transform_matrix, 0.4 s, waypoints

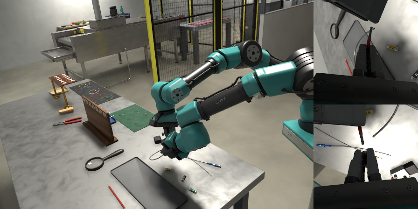R 778 -19 126, -4 21 -98, 89 -45 -13, 9. L 808 50 110, 50 -61 -62, -63 24 -74, 4. Camera 855 826 673, -4 -91 -42, -99 9 -11
right matrix: 0.464 0.885 -0.038 0.778 0.870 -0.447 0.207 -0.019 0.166 -0.129 -0.978 0.126; gripper: 0.009
left matrix: -0.595 -0.630 0.499 0.808 -0.759 0.237 -0.606 0.050 0.264 -0.739 -0.619 0.110; gripper: 0.004

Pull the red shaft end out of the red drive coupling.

right matrix: 0.464 0.885 -0.038 0.778 0.870 -0.447 0.207 -0.019 0.166 -0.129 -0.978 0.125; gripper: 0.000
left matrix: -0.540 -0.690 0.482 0.797 -0.772 0.179 -0.609 0.050 0.334 -0.701 -0.630 0.113; gripper: 0.000
